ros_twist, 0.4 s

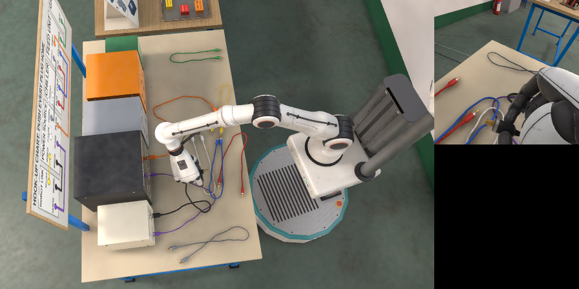R 610 -93 90, -33 -2 -94, 9 99 -5, 5, tips 24 47 154, 26 82 156, 9 64 89, -15 61 80, -31 59 72. Base. Camera 744 395 1683, -15 -35 -93, -94 33 3

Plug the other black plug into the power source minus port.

twist: {linear: {x: -0.001, y: 0.017, z: 0.014}, angular: {x: 0.03, y: 0.05, z: -1.13}}
gripper: {position: 0.000}
thumb: {thumb_x: 0.003, thumb_y: 0.003, thumb_z: 0.000}
index: {index_x: 0.000, index_y: 0.000, index_z: 0.003}
middle: {middle_x: 0.000, middle_y: 0.000, middle_z: 0.000}
ring: {ring_x: 0.000, ring_y: 0.000, ring_z: 0.000}
little: {little_x: 0.000, little_y: 0.000, little_z: 0.000}
cmd_vel: {linear: {x: 0.000, y: 0.000}, angular: {z: 0.000}}
